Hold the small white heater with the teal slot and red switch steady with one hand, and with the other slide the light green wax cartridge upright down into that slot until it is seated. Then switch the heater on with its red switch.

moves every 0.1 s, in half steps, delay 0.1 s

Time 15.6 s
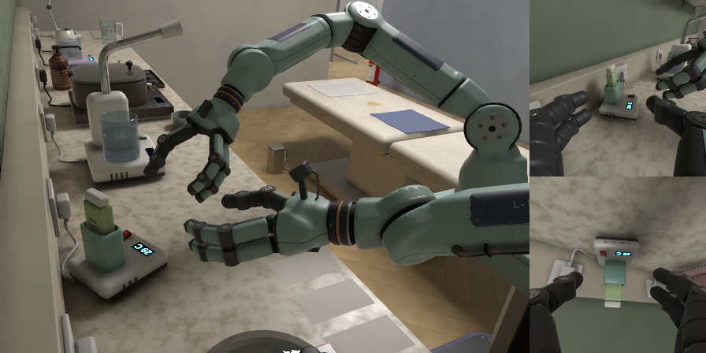C528 R462599434453562437580500440104t500436677i515563678m485563678e560540536 L486591388410524536537500593084t500554676i515448678m485448678e624541329

hold
hold
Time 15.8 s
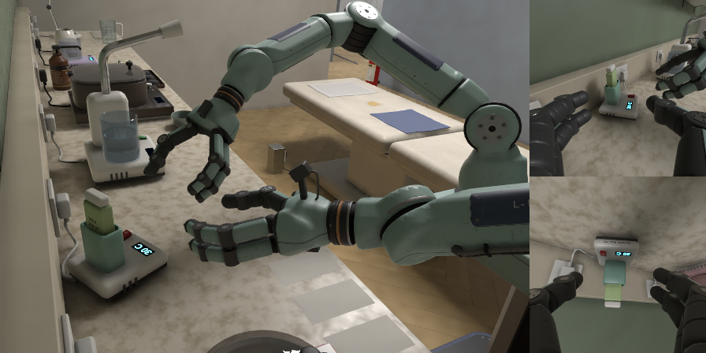C528 R462599434453562437580500440104t500436677i515563678m485563678e560540536 L486591388410524536537500593084t500554676i515448678m485448678e624541329

done
